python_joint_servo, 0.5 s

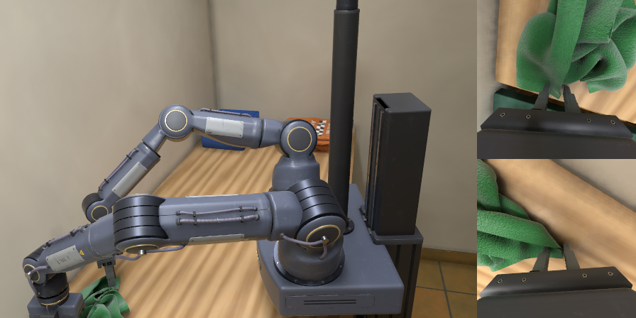R joints -9 80 10 54 -31 54 13, 599 -13 14, -3 7 -100, 32 -95 -8, 27. L joints 14 75 23 53 -51 59 -70, 644 207 22, 3 0 -100, -100 1 -3, 27. Torso joints 575. Base. Camera 166 941 809, 5 -91 -41, -100 -3 -5
right.servo_j([-0.149, 1.402, 0.166, 0.950, -0.540, 0.943, 0.220])
right.gripper.move(0.027)
left.servo_j([0.236, 1.317, 0.396, 0.926, -0.882, 1.026, -1.215])
left.gripper.move(0.027)
torso.move(0.575)
base.move(0.000, 0.000, 0.000)

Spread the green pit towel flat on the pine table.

right.servo_j([-0.142, 1.407, 0.178, 0.950, -0.531, 0.939, 0.210])
right.gripper.move(0.020)
left.servo_j([0.229, 1.325, 0.393, 0.909, -0.886, 1.025, -1.215])
left.gripper.move(0.020)
